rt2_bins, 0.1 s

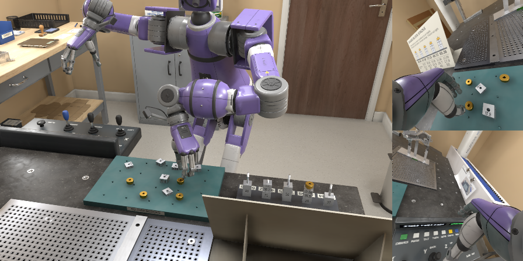R 351 -333 273, 0 0 -100, 95 -30 0, 96, tips 15 -12 123, 21 106 124, 4 106 125, -13 107 122. L 481 161 71, 0 0 -100, -56 -83 0, 27, tips 15 -26 125, 24 -68 125, 6 -68 125, -10 -40 66. Camera 1225 640 695, -76 -44 -48, -50 87 -1

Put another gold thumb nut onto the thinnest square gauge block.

0 128 128 128 128 128 128 0 128 128 128 128 128 128 128 128 128 128 128 128 128 126 125 128 128 129 184 128 128 128 128 128 128 128 128 128 128 128 128
